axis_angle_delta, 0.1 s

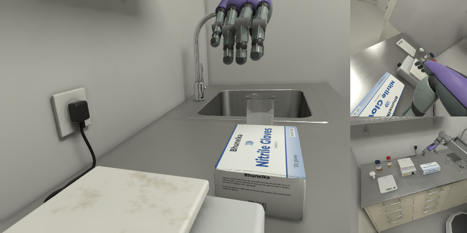R 406 -624 206, 0 0 -100, 100 0 0, 93, tips 14 -36 106, 21 129 100, 4 131 104, -13 130 103, -31 121 81. Camera 818 -590 242, -88 -38 -27, -37 92 -8

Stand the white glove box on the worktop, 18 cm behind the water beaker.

position: 0.0 0.0 0.0; thumb: 0.1 -0.1 -0.1; index: 0.0 0.1 0.0; middle: 0.0 0.0 0.1; ring: 0.0 0.1 -0.2; little: 0.0 0.2 -0.2
